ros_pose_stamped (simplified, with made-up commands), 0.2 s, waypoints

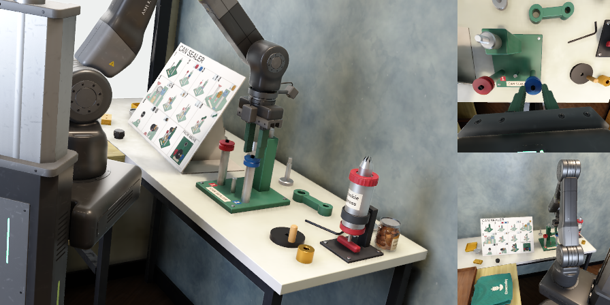R 268 -369 150, 0 -1 -100, -63 -78 1, 32. Base. Camera -1194 -546 642, 93 15 -33, 21 -97 14
pose: {position: {x: 0.2682, y: -0.3690, z: 0.1502}, orientation: {x: 0.943, y: -0.334, z: 0.000, w: 0.003}}
gripper: {position: 0.0325}
base: {forward: 0.0000, left: 0.0000, turn_left: 0.000}

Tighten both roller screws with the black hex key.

pose: {position: {x: 0.2681, y: -0.3724, z: 0.1743}, orientation: {x: 0.954, y: -0.300, z: 0.000, w: 0.002}}
gripper: {position: 0.0622}
base: {forward: -0.0001, left: 0.0000, turn_left: 0.000}
